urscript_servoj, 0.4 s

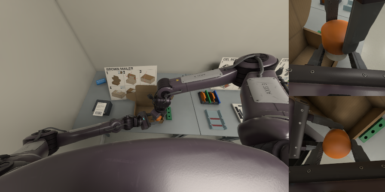R joints 85 34 -115 116 -67 -15 -50, 346 -113 171, 0 0 -100, 65 -76 0, 60. L joints 28 37 -86 98 -4 0 -148, 344 -102 126, 22 -88 -42, -97 -24 0, 52. Torso joints 875. Base. Camera 124 -6 792, 53 -4 -85, -8 -100 0
servoj([1.4894, 0.5890, -2.0005, 2.0325, -1.1667, -0.2690, -0.8795]) # right
rq_move(117) # right
servoj([0.4947, 0.6373, -1.5090, 1.7115, -0.0703, 0.0042, -2.5896]) # left
rq_move(135) # left
set_torso([0.875])
set_base([0.000, 0.000, 0.0000])

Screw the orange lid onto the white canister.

servoj([1.4105, 0.6135, -1.9133, 2.0202, -1.2272, -0.3069, -0.1745]) # right
rq_move(139) # right
servoj([0.4943, 0.6394, -1.5081, 1.7151, -0.0676, 0.0057, -2.5901]) # left
rq_move(157) # left
set_base([0.000, 0.000, -0.0001])
